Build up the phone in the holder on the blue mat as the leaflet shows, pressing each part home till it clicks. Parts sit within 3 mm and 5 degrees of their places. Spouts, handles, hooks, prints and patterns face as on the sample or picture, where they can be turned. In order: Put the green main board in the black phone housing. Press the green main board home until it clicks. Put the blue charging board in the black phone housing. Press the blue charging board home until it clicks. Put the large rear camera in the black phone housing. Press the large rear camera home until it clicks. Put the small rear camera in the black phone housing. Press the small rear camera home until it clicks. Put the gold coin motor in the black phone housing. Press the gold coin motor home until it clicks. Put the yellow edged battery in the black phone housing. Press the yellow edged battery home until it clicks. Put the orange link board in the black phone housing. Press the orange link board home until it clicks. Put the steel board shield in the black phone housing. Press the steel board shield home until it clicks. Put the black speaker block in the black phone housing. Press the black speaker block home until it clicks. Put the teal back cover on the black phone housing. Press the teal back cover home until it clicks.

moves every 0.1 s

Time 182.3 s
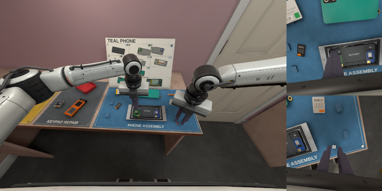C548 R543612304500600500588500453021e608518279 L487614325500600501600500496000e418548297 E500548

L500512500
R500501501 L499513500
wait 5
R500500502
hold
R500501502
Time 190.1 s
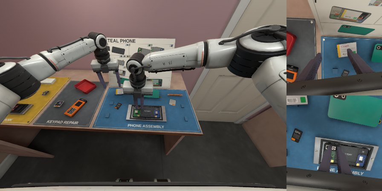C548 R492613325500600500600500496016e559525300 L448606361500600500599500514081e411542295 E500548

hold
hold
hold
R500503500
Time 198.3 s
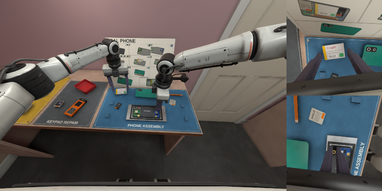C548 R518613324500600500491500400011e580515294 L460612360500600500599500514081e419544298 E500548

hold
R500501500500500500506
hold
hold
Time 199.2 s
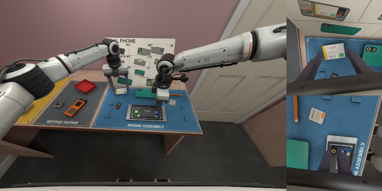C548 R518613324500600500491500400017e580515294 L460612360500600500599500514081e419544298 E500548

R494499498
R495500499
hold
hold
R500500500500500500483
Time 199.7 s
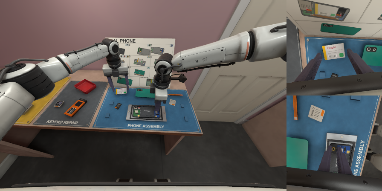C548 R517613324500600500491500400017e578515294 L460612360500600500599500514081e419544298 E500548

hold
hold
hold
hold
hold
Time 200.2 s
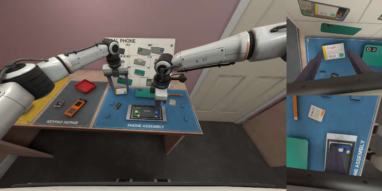C548 R517613324500600500491500400000e578515294 L460612360500600500599500514081e419544298 E500548

hold
R500503500
R500506500
R500508500
R500508500
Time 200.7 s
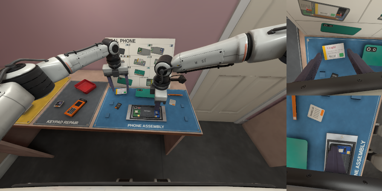C548 R516615324500600500491500400000e578516295 L460612360500600500599500514081e419544298 E500548

R500510500
R500513500
hold
hold
hold
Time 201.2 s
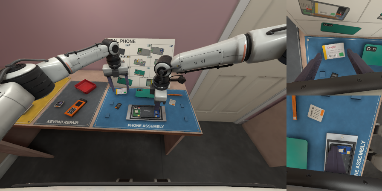C548 R516615324500600500491500400000e578516295 L460612360500600500599500514081e419544298 E500548

hold
L500501502
hold
L500501502
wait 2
R500502500 L500507501
R500492500 L500513501
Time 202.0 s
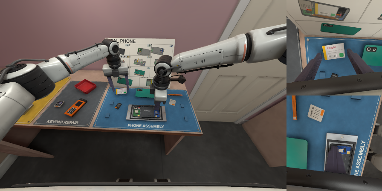C548 R516614324500600500491500400000e578516295 L460613361500600500599500514081e419545298 E500548

R500490500 L500512500
L500506499
hold
L500502501
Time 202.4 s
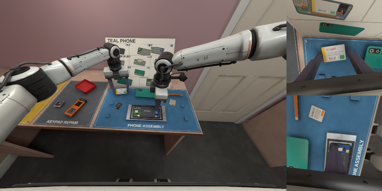C548 R516612324500600500491500400000e579514294 L460617360500600500599500514081e419546297 E500548

L500501500500500500485
hold
hold
R500500500
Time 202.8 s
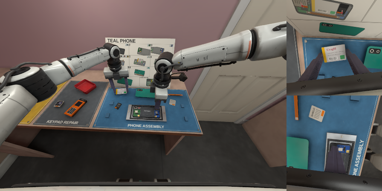C548 R517612324500600500491500400000e579514294 L460617360500600500599500514071e419546297 E500548

R502499501500500500519
R509495508 L500497500
R518492517500499500500 L501493499500500500495
R529492525 L507488494500501500500
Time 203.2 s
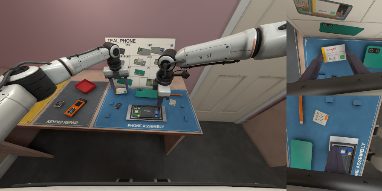C548 R521610327500600500492500400006e581514293 L461615360500600500599500514071e419546297 E500548

R537495532500499500500 L515486486500502500500
R540499535500498500500e514506496 L526487476500503501500
R539501535 L534490468500504500500
R538503533501499500500 L537494464500505500500
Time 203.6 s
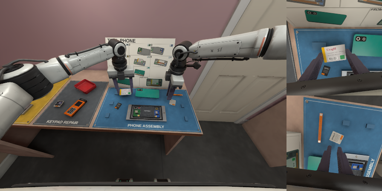C548 R537609342500600499494499400019e588517292 L471610350500600501600500510071e418544297 E500548

R535505530501498500500 L537496464499505500500
R527508524 L538498465499505500500
R517510516 L537500465499505499500e513500503
R508506508 L537502464499505499500
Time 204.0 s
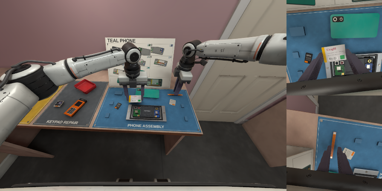C548 R549612353499600499495499400019e589523293 L488609335500600501600500502071e422545298 E500548

L536502466499504500500
R500500500 L531505470500504500500
L524507476500503500500
L515508486499502499500
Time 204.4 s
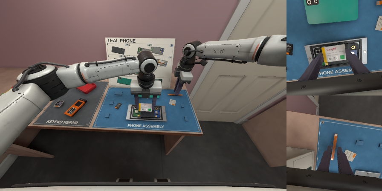C548 R550612353499600500496500400019e589523293 L501611322499600501600501497071e430546299 E500548

L507507494
L502504498
hold
L500500500
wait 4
L500499499
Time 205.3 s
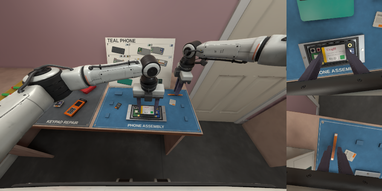C548 R550612353500600500495500400019e589523293 L503613320500600500600500496071e431548299 E500548

hold
hold
hold
L500500501
L500501502
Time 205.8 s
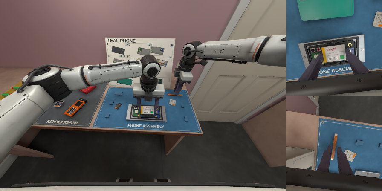C548 R550612353500600500495500400019e589523293 L503613320500600500600500496071e431548299 E500548

L500503501
L500505500
L500504500
L500502500500500500510
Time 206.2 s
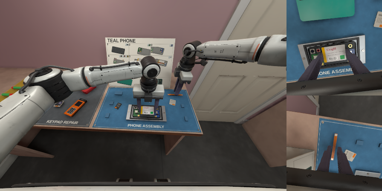C548 R550612353500600500495500400019e589523293 L503614320500600500600500496071e431548299 E500548

L500500500500500500506
hold
hold
hold
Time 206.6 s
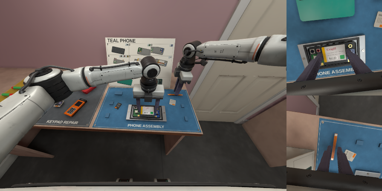C548 R550612353500600500495500400019e589523293 L503614320500600500600500496077e431548299 E500548

L500498500
L500496500
L500496501
L500498503
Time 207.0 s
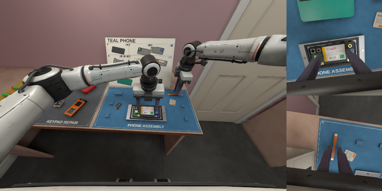C548 R550612353500600500495500400019e589523293 L503613321500600500600500496077e431548299 E500548

hold
hold
hold
L500500500500500500460
L500500500500500500460
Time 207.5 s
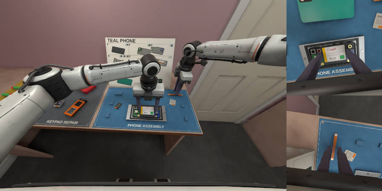C548 R550612353500600500495500400019e589523293 L503613321500600500600500496075e431548299 E500548

L500500500500500500460
L500500500500500500472
hold
hold
L500502500
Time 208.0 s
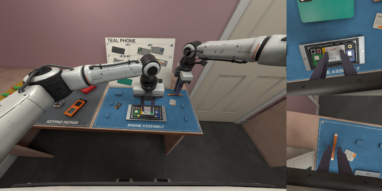C548 R550612353500600500495500400019e589523293 L503613321500600500600500496036e431548299 E500548

L500505500
L500507500
L500507500
L500510500
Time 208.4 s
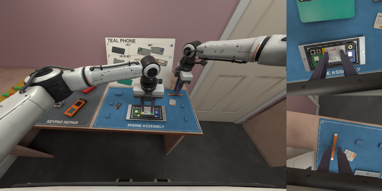C548 R550612353500600500495500400019e589523293 L503614321500600500600500496036e431549299 E500548

L500513500
L500514500500500500500
hold
hold
hold
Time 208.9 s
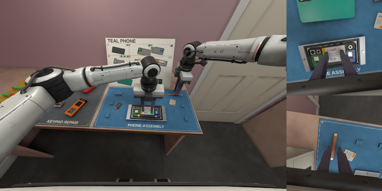C548 R550612353500600500495500400019e589523293 L503614322500600500600500496036e432549300 E500548

hold
R500501503
hold
hold
hold
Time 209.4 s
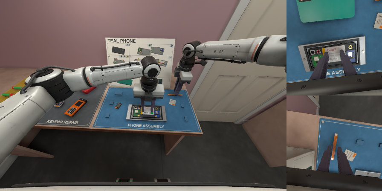C548 R550612354500600500495500400019e589523294 L503614322500600500600500496036e432549300 E500548

R501509502 L500502500e501497501
R501515502 L500493500e499492501
R501513501 L501490500
R500506500
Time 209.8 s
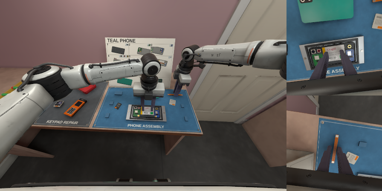C548 R550617354500600500495500400019e588525294 L503612321500600500600500496036e431547299 E500548

R500504499
hold
R500501500
R500500500500500500488
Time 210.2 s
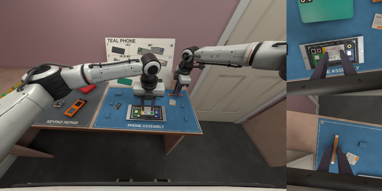C548 R550618354500600500495500400019e588526294 L503612321500600500600500496036e431547299 E500548

hold
hold
hold
L497499500
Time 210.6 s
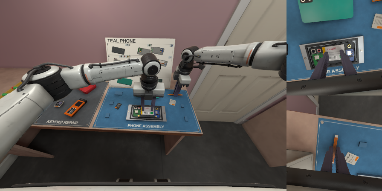C548 R550618354500600500496500400009e588526294 L503612321500600500600500496036e431547299 E500548

R500497500 L487495502500502500500
R498493499 L475491505500504500500
R491488493 L462491507500506500500
R483484485 L452492508500507500500
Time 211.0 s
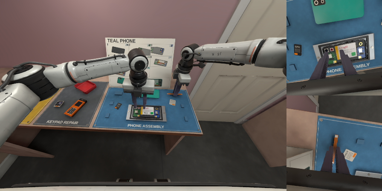C548 R547614351500600500495500400009e588524293 L490608323500600500599500489036e422545298 E500548

R472485476 L447493508500507500500
R463490469 L447493509500507501500
R459494465e489484500 L447494509499508501500e462493484
R460496465 L447495509499508501500e463493482
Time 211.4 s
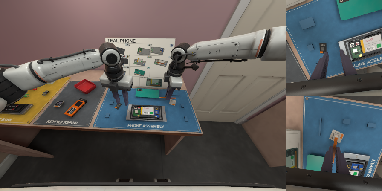C548 R531610338500600501496501400009e586517292 L466605327500600500597500477036e403543292 E500548

R459498465 L447494509500507500500e466493481
R459499465 L448494509500507500500
R459501464 L450494509500507501500
R460503466 L453493508500507501500
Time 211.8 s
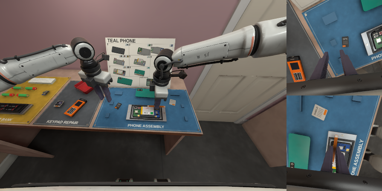C548 R514610322500600500495500400009e578513294 L444602331500600500594500467036e389541283 E500548

R465505470 L463492506500505501500
R472507476 L475492505500503500500
R483509485 L488495503500502500500
R492509493
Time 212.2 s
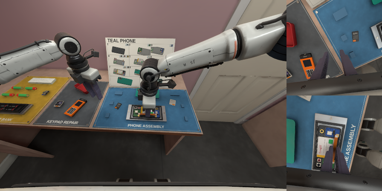C548 R503613313500600500495500400009e569512296 L435600333501600500593499462036e383540278 E500548

R498505498
hold
L500500500
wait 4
R500500499
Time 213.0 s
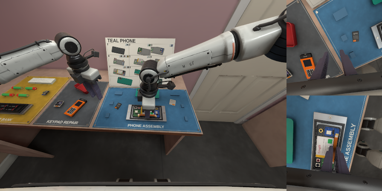C548 R503613313500600500495500400009e569513296 L435600333500600500593500462036e383540278 E500548

hold
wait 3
R501500500
hold
R501501500500499500506
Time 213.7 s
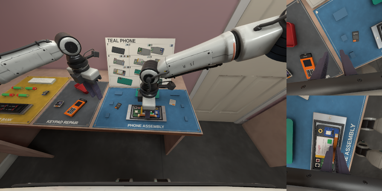C548 R503613313500600500495500400009e569513296 L435600333500600500593500462036e383540278 E500548

hold
hold
hold
hold
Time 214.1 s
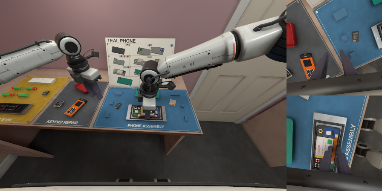C548 R503614313500600500496500400015e569513296 L435600333500600500593500462036e383540278 E500548

hold
hold
R500498500503500499500
R500496501507500499500
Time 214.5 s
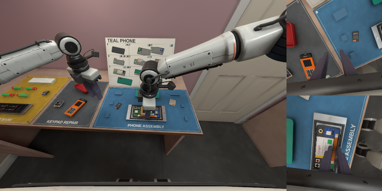C548 R503613313500600502496502400015e568512296 L435600333500600500593500462036e383540278 E500548

R499497503511500500500
R499499506512500500500
R500499504508500500500e493488496
R500499501503500500500
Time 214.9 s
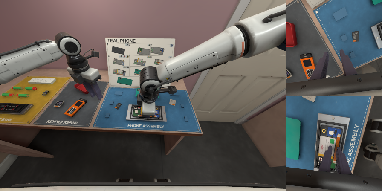C548 R503613314500599517496517401015e566507294 L435600333500600500593500462036e383540278 E500548

hold
R500501500500500500485
hold
hold
hold
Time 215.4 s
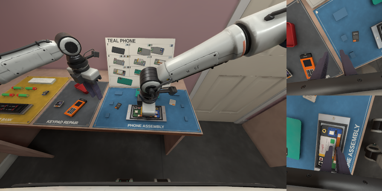C548 R503613314500598517496517402000e566506294 L435600333500600500593500462036e383540278 E500548

hold
hold
hold
R500504500
R500507500
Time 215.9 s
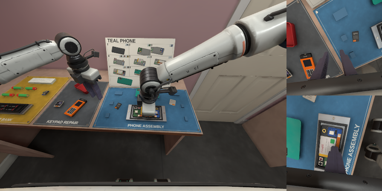C548 R503613314500598517496517402000e566507294 L435600333500600500593500462036e383540278 E500548

R500508500
R500509500
R500511500
R500512500
